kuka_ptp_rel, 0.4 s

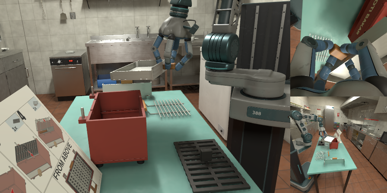R joints 98 -79 -24 128 27 69 40, 227 -312 246, 3 -18 -98, 8 -98 18, 42, tips 0 -30 157, 18 0 155, 0 31 157, -18 0 155. Torso joints 570. Base. Camera 1006 -55 400, -86 -39 -31, -40 91 -4

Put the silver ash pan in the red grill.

PTP_REL {A1 -3.42, A2 -16.67, A3 -3.70, A4 6.97, A5 -6.85, A6 -0.36, A7 9.18}
GRIP(27.0)
